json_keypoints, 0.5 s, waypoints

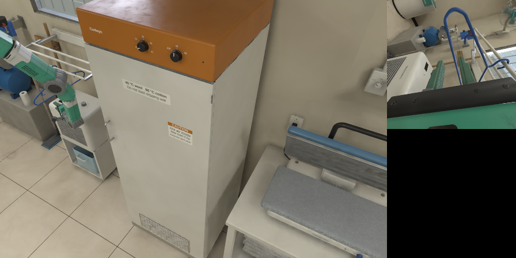R 326 -27 69, 74 67 0, 0 0 100, 30. Base. Camera -1216 -751 1232, 73 -7 -68, -9 -100 0
{"arm": {"points": [237.6, -108.1, 68.5, 326.3, -27.2, 43.6, 326.3, -27.3, 93.7]}, "base": [0.0, 0.0, 0.000]}

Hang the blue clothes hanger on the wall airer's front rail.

{"arm": {"points": [207.5, -104.1, 68.6, 295.8, -22.7, 44.0, 295.7, -22.9, 94.1]}, "base": [0.1, -0.1, 0.000]}
